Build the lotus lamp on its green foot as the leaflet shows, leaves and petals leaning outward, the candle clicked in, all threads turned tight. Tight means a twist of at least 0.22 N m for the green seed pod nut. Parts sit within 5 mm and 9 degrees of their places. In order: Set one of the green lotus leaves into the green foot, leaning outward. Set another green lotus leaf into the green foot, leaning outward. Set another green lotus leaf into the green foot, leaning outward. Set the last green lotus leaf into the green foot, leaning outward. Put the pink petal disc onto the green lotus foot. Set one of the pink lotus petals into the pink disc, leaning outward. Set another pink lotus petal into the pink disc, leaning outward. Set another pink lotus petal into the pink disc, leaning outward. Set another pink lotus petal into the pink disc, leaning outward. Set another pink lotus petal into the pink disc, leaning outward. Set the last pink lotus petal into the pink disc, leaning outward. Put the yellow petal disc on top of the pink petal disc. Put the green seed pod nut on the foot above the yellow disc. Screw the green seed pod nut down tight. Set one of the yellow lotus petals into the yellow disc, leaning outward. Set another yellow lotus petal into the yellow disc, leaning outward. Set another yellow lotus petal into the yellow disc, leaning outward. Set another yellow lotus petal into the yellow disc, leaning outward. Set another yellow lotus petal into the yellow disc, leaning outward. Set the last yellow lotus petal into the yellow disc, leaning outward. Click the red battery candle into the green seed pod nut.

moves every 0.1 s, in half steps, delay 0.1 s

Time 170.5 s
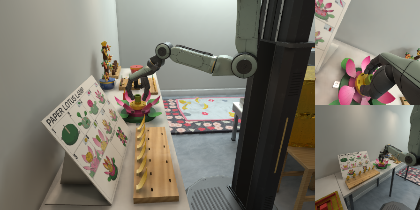C522 R480598523499600500406499533042t520528648i530585650m510593652r486548580e591550488

R533502548m498491498
R488500533i498491499m499499500
R439500517i499491499m500502501
R444500484i500497500m501503501
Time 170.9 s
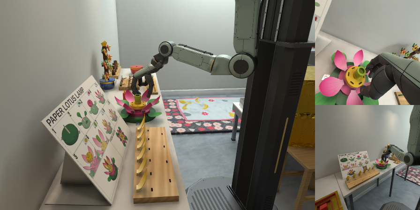C522 R483598534499600500406499534039t520527648i531587650m507582649r486548580e588550488

R475502452i500501500
R482500441
R475498441t511504501
R491498453t515509501
